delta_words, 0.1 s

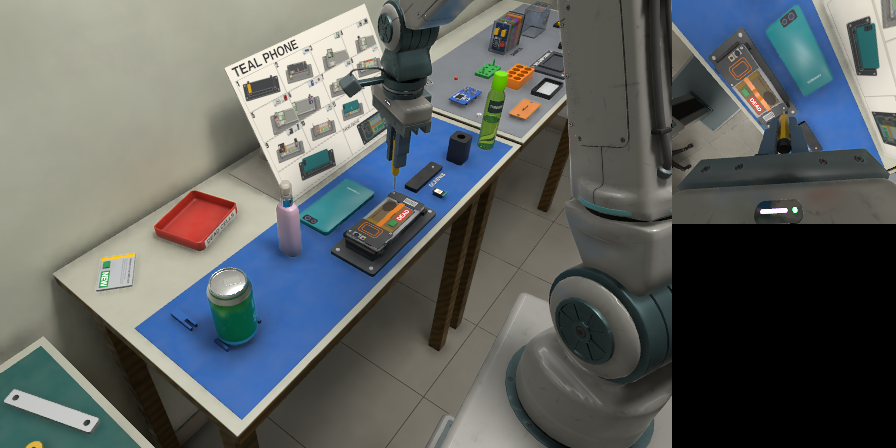R 102 503 736, 0 100 0, -39 0 92, 14. Base. Camera 1359, 0 67 75, 100 0 0

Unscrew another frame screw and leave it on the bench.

R down 1 away 1 cw 32 close 14 B500500500
